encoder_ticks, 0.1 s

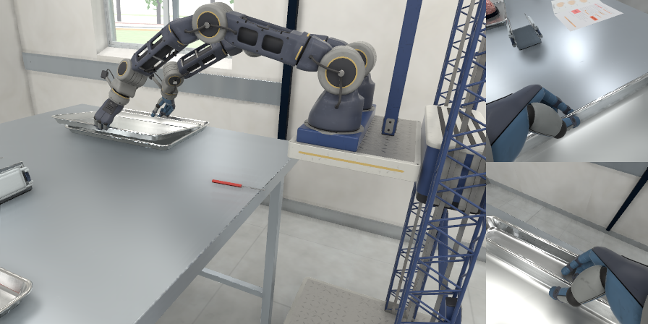R joints -1 78 25 47 115 -46 -30, 950 -49 37, 53 35 -77, 4 -92 -39, 15, tips 12 20 105, 13 58 105, 5 36 63, -8 34 56. L joints 11 68 7 58 138 -31 -48, 935 264 72, 56 -30 -77, 4 -92 39, 0, tips 13 -34 103, 14 -44 104, 5 -38 53, -9 -36 47. Torso joints 672. Camera 38 1111 436, 37 -84 -38, -91 -42 4
2033,2935,2336,2588,3351,1526,1709,15,12,20,105,13,58,105,5,36,63,-8,34,56,2171,2823,2122,2713,3623,1699,1498,0,13,-34,103,14,-44,104,5,-38,53,-9,-36,47,672

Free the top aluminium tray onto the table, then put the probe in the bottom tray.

2031,2948,2334,2578,3348,1530,1710,15,12,21,104,12,58,105,5,36,63,-8,34,56,2170,2822,2121,2714,3622,1699,1498,0,17,-64,85,21,-14,83,5,-37,53,-9,-36,47,673
